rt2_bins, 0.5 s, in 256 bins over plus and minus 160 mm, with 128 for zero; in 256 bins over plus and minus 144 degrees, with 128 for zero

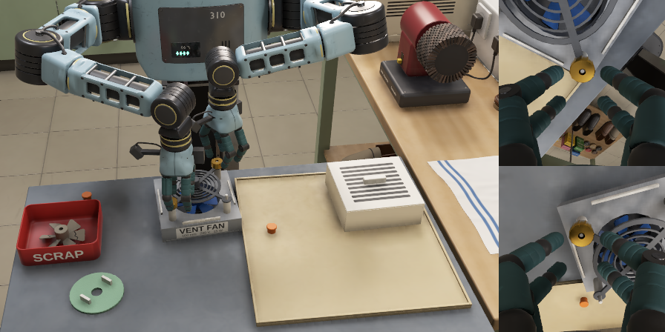R 492 -81 101, 0 0 -100, -99 16 0, 35, tips 18 -25 131, 19 26 131, -19 25 131, -19 -25 131. L 354 22 98, 0 0 -100, -84 -55 0, 35, tips 18 26 131, 19 -26 131, -19 -26 131, -19 26 131. Base. Camera 1542 -82 977, -79 11 -61, 13 99 0

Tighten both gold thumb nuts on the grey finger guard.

0 128 128 125 128 128 128 236 128 134 128 128 121 128 128 121 128 128 135 128 128 128 125 128 128 128 211 128 121 128 128 135 128 128 134 128 128 121 128 128 128 128
